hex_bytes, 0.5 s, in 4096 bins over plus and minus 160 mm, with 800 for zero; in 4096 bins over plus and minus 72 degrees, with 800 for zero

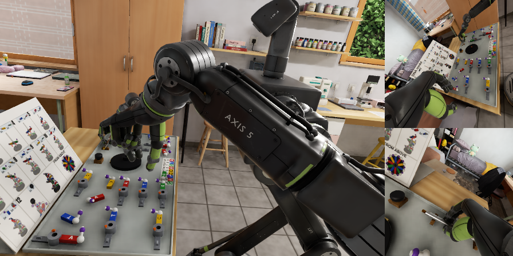R -334 518 1018, 2 98 -19, -100 1 -7, 5, tips 15 38 124, 24 58 125, 6 57 125, -10 42 56, -22 41 51. L -70 241 415, 0 100 0, 73 0 -69, 32, tips 15 -23 124, 24 -70 125, 7 -70 125, -10 -40 66, -22 -39 60. Base. Camera 547, 4 37 93, 99 -11 0

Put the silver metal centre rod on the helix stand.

A6669D5377EE55763EFFF80080080080080080080080080080080080080080080094B26FADC7FE7FC953AAD800800800800800800800800800800800800800800800800800800
